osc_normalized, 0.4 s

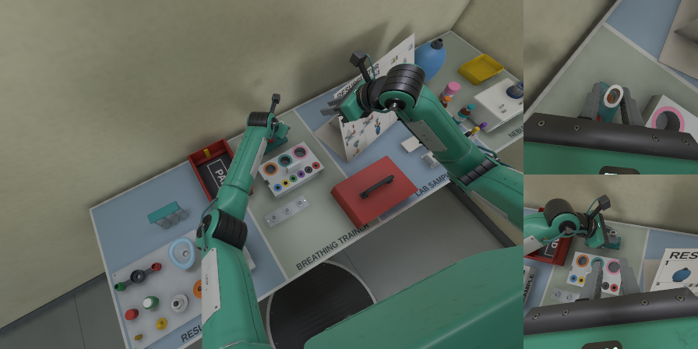R 585 -166 334, 57 30 -76, 46 -89 0, 25. L 738 -96 80, 30 -48 -82, -84 -54 0, 28. Base. Camera 234 160 895, 39 -12 -91, -40 -92 -5

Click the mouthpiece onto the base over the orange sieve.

[-0.003, 0.002, 0.002, 0.002, -0.003, 0.000, 0.55, -0.001, -0.005, -0.136, 0.000, 0.000, 0.000, 0.67, 0.000, 0.000, 0.000]
